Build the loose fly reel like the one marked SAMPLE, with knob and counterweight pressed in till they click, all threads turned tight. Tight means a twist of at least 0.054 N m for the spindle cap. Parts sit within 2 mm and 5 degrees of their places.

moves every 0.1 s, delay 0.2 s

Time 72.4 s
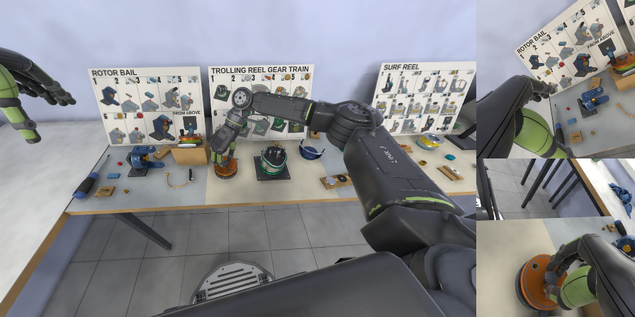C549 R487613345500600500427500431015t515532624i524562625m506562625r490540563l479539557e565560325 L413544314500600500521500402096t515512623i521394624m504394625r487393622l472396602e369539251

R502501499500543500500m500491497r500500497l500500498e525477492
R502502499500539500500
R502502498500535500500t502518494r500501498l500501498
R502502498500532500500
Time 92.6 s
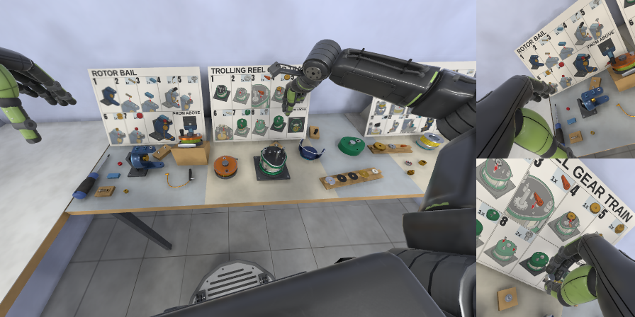C549 R541583379500600500511500599006t515536624i524559625m506556625r490541561l479540555e602540306 L413543315500600500521500402096t515512623i521394624m504394625r487393622l472396602e369540251

R445499473500528500500e441487527
R445499473500528500500e436489523
R445499472499527500500e430485516
R445500472499526500500e426476506
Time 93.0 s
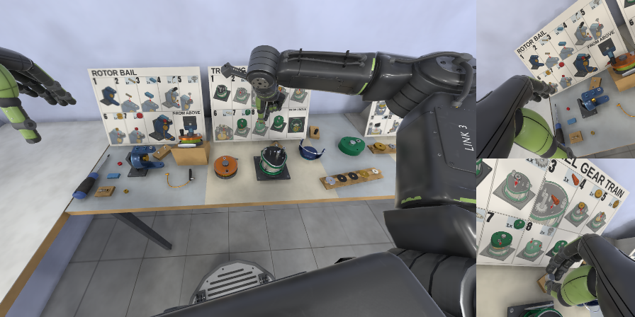C549 R520583369500600500546500589006t515536624i524559625m506556625r490541561l479540555e581534318 L413544315500600500521500402096t515512623i521394624m504394625r487393622l472396602e369539251

R450504474499525500500e429475497
R457509478500523500500e438491496
R468522483500517500500
R480535489499511500500
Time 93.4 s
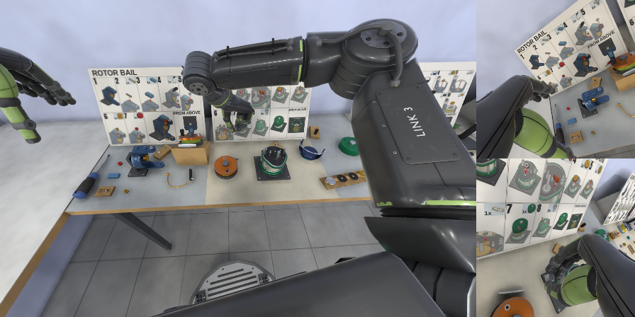C549 R494584357500600500579500561006t515536624i524559625m506556625r490541561l479540555e550525322 L413544314500600500521500402096t515512623i521394624m504394625r487393622l472396602e370539251

R491541494
R498541497500501501500
R501531499
R501518499
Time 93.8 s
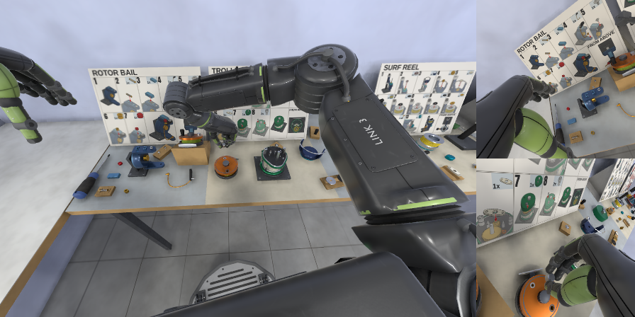C549 R486600353501600499587500549006t515536624i524559625m506556625r490541561l479540555e535533323 L414544315500600500520500402096t515512623i521394624m504394625r487393622l472396602e370539251

R501507499
R501502499
Re497497499
hold
